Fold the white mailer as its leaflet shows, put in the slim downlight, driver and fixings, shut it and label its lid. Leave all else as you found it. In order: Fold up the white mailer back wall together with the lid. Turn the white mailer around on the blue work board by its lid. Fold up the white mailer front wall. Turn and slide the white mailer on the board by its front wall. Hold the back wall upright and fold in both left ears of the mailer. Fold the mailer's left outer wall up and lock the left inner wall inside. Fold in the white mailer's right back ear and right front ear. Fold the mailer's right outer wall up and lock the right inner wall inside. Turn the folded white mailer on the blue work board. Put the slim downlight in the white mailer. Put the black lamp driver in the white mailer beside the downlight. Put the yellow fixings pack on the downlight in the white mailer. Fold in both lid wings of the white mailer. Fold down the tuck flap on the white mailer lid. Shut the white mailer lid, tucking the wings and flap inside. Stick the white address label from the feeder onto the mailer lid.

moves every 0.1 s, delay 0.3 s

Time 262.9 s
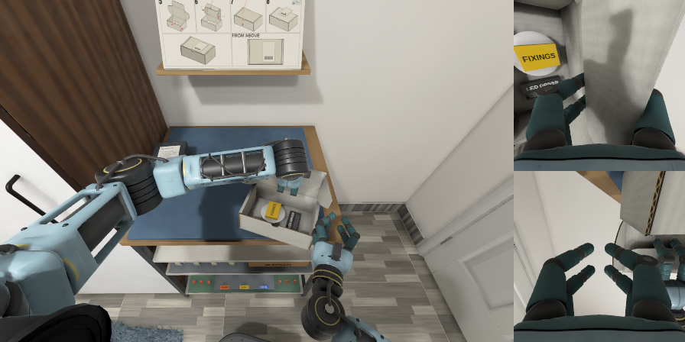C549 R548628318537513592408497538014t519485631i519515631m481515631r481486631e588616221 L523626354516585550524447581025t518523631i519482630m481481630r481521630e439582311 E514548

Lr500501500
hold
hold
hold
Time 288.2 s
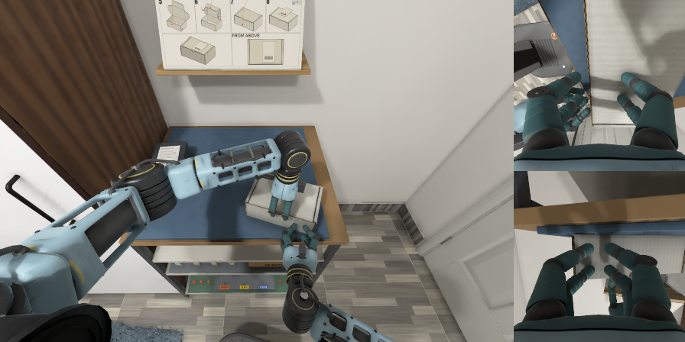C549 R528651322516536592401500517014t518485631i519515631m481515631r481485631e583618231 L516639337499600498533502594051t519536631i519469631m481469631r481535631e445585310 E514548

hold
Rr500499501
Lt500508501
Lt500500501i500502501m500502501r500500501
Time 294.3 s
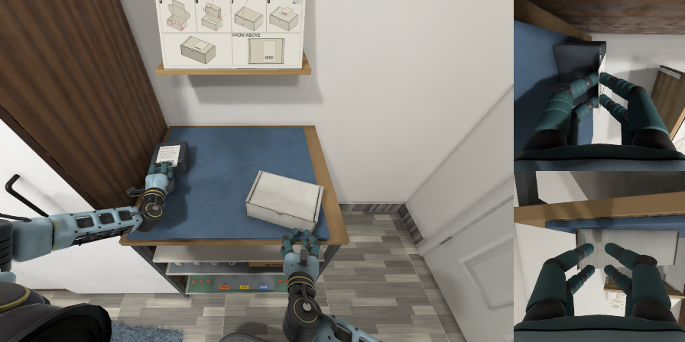C549 R528648317516536592401500517014t518485631i519515631m481515631r481485631e585617228 L415642380487514598498401513000t519505630i519495630m481495631r481505630e388584280 E514548

R515475498493516541500 L500476503
R514478498492517543500 L500470504
R513479499492517544500 L502467504
R513479500492518544500 L510464499501501500500
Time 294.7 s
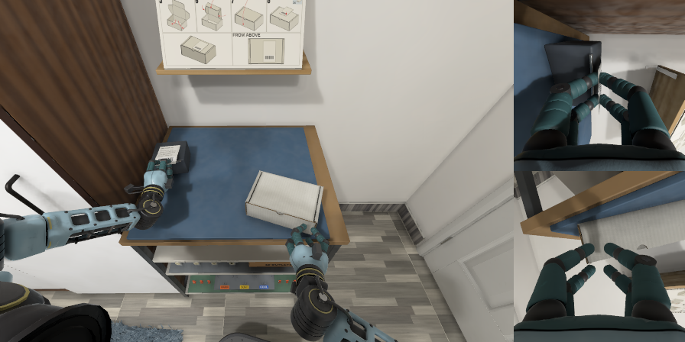C549 R532642317514546588409472529012t518486631i519514631m481514631r481486631e587616226 L416638380487514598498401514000t519505630i519495630m481496631r481505630e387582280 E514548

R514479499493518544500 L523465492501503500500
R514479499492519543500 L542473483503506500500
R513481500490521541500 L557484476503508500500
R511486507487524538500e487507506 L566494471504510500500
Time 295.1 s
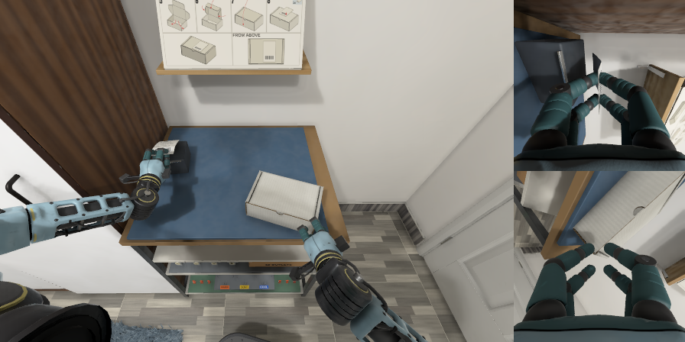C549 R536635317503560580444435551012t518486631i519514631m481514631r481486631e590615222 L417627381488514598498401514000t519505630i519495630m481496631r481505630e384577279 E514548

R509492514484526536500e477511517 L570497470504510500500
R508497520482528534500 L570499470504510500500
R508498521481528534500 L570499471504510499500e520526511
R507499521481528534500 L570500470504510499500t500474483e523527512
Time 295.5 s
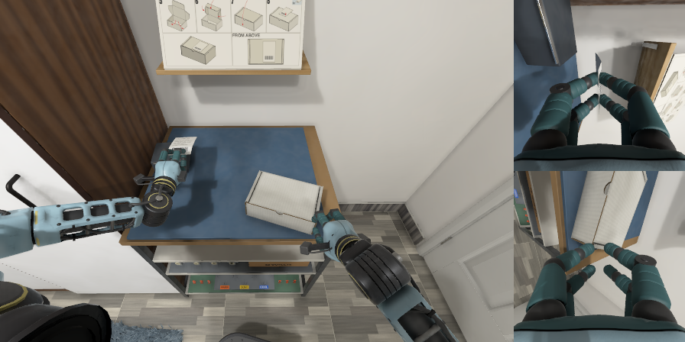C549 R540629318491569572496428569012t518486631i519514631m481514631r481486631e588616219 L437622374497511599499401511000t519505630i519495630m481496631r481505630e384577279 E514548

R508499521481529533500 L570499470505510499500
R508500522481530531500 L570499469505510500500
R507500522479531529500 L570499470504510500500
R507500522478532527500 L570500470504511500500
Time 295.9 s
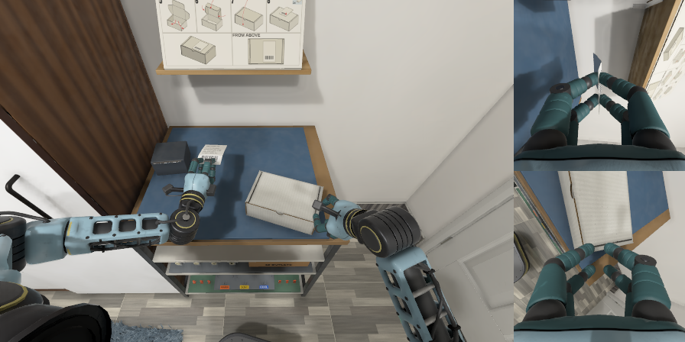C549 R543629325482579559548455575012t518486631i519514631m481514631r481486631e577620228 L462621363509506599499400506000t519505630i519495630m481496631r481505630e391586282 E514548

R507499521476533524500 L570500470504511499500
R507499522475533522500 L570500470504510499500e542525508
R507499522474533521500 L570499469504510500500
R507499522474534521500 L570499470503507500500
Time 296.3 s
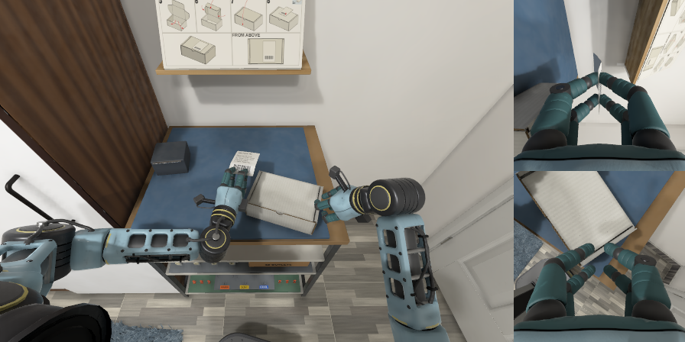C549 R545629333472585545583497556012t518486631i519514631m481514631r481486631e565620240 L487621353521501598500400501000t519505630i519495630m481496631r481505630e402597286 E514548

R506498522474534521500 L566499471501505500500
R503494523474532518500e500472538 L546499479
R499490524476529515500e505470537 L523499489
R498490517484519508500
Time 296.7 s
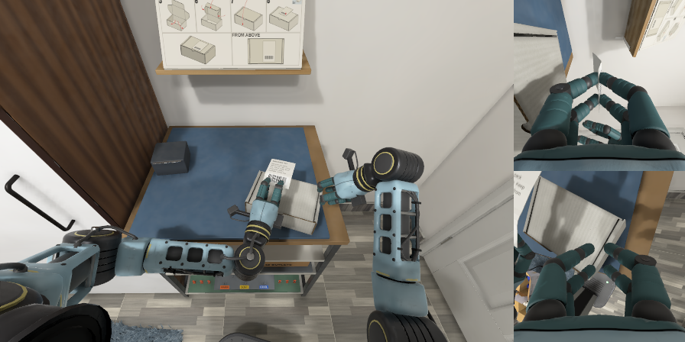C549 R547629341464589529593534513012t518486631i519514631m481514631r481486631e557614255 L512621343530497595499400497000t519505630i519495630m481496631r481505630e418606287 E514548

R498494508492510503500 L499500499
hold
hold
R500499499501500500500
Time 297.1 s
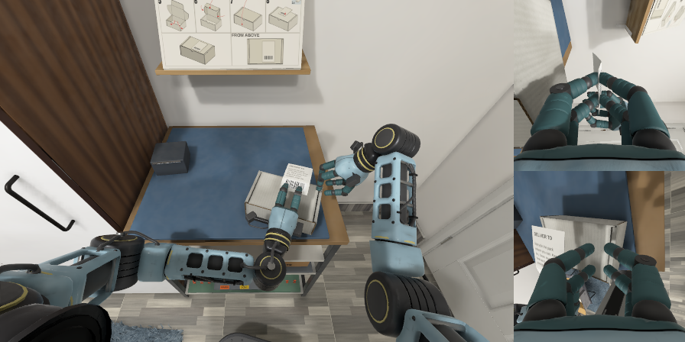C549 R547627348456588518585547475012t518486631i519514631m481514631r481486631e557605267 L521621339532497595499400497000t519505630i519495630m481496631r481505630e428610287 E514548

hold
L498503500498500501500
L496506500496501501500
L496509500493501502500
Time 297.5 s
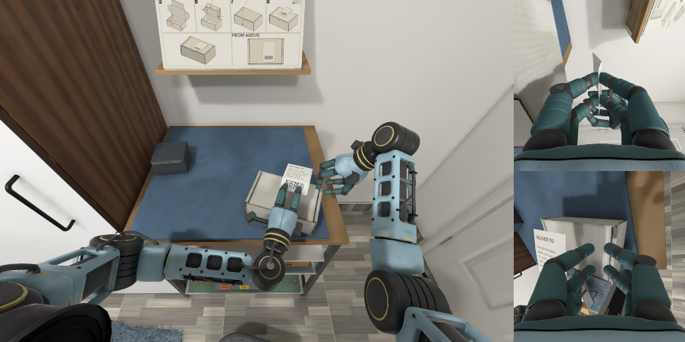C549 R547626349457588518584547473012t518486631i519514631m481514631r481486631e557604268 L521621339532497595499400497000t519505630i519495630m481496631r481505630e428610287 E514548

L497511500490500503500i500537466m500540464
L499512500487500505500
L500512500485500505500
L501510500483500506500
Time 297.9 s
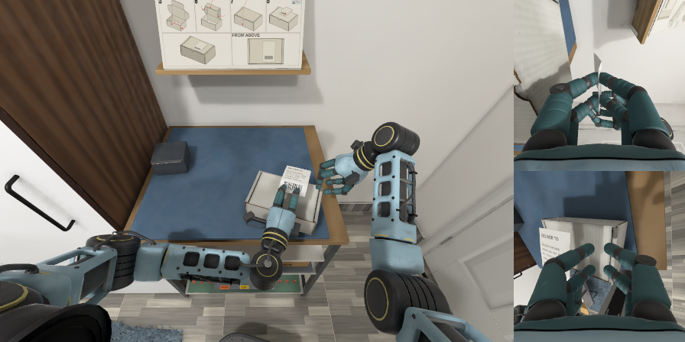C549 R547626349457588518584547473012t518486631i519514631m481514631r481486631e557604268 L520624339533503594500400503000t519505630i519495630m481496631r481505630e427610287 E514548

L500508500482500506500
L500506500481500507500
L500505499481500507500
L500504499480500507500
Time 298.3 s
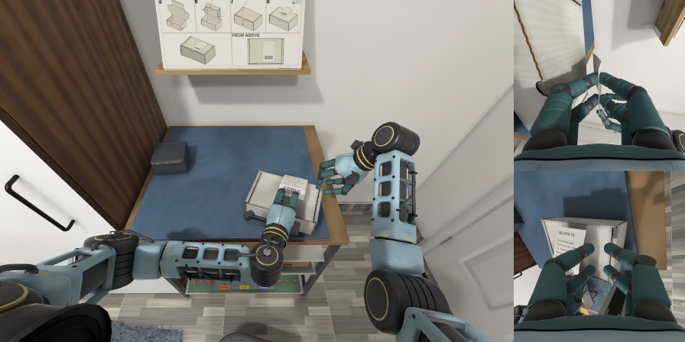C549 R547627349457588518584547473012t518486631i519514631m481514631r481486631e557604268 L520628339532523592507403522000t519505630i519495630m481496631r481505630e426610287 E514548

L500505499480500507500t500475484
L500506498480500507500
L500508498481500507500
L500509498485500506500
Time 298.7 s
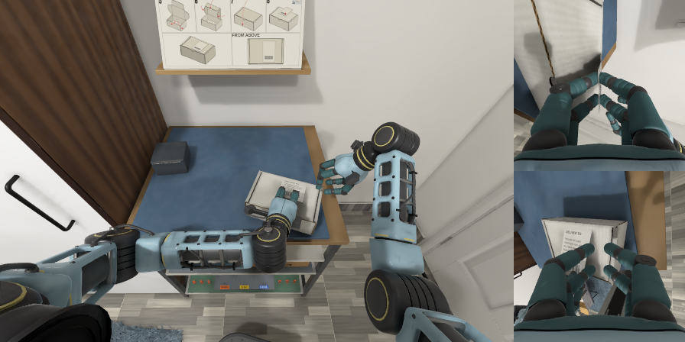C549 R547627349457588518584547473012t518486631i519514631m481514631r481486631e557604268 L520631339529546584514411544000t519505630i519495630m481496631r481505630e427609289 E514548

L500511498489500504500
L500508497494500502500
hold
L499500498499500500500
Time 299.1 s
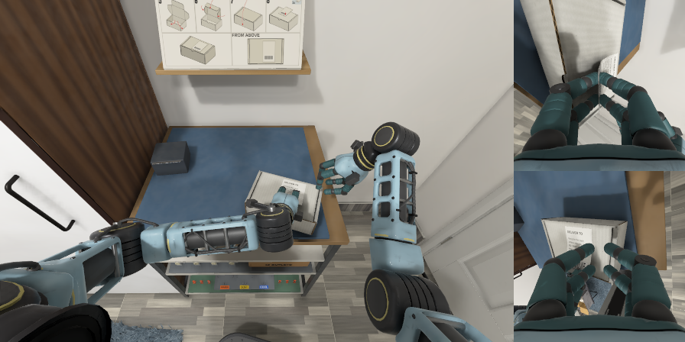C549 R547627349457588518584547473012t518486631i519514631m481514631r481486631e557604268 L520635339524565572521424562000t519505630i519495630m481496631r481505630e430607291 E514548

hold
L500499499
R498500499
R487502503e502499501
